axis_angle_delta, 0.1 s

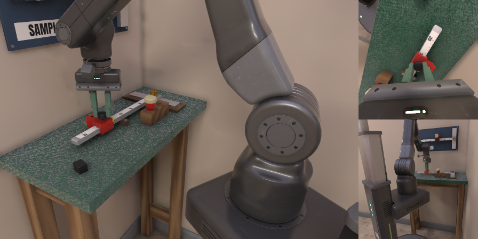R 489 195 917, -1 0 -100, 46 89 0, 23. Base. Camera -177 396 1241, 73 -51 -45, -55 -83 5

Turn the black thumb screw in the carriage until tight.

position: -0.1 0.0 0.0; rotation: -0.01 -0.01 -1.00 29.0; gripper: 1.3
base: 0.0 0.0 0.0
